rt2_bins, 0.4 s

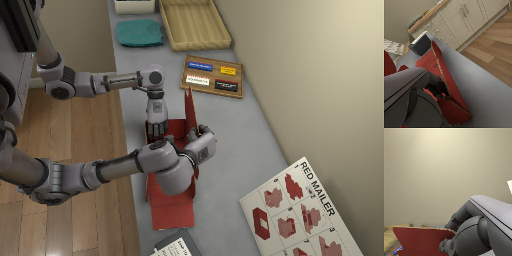R 490 -34 276, 2 86 -50, 98 7 17, 0, tips 15 41 124, 21 53 125, 5 51 125, -11 48 122, -28 46 109. L 378 152 38, 1 -1 -100, 4 100 -1, 49, tips 15 -23 124, 24 -88 126, 5 -87 125, -14 -83 122, -33 -73 109. Base. Camera 295 -524 986, 21 56 -80, 98 -18 12

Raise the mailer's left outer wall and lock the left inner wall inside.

0 128 128 128 128 128 128 255 128 128 128 128 128 128 128 128 128 128 128 128 128 128 128 129 130 126 128 128 128 136 127 125 128 128 128 128 128 128 128 128 127 128 128 128 128 128 128 128
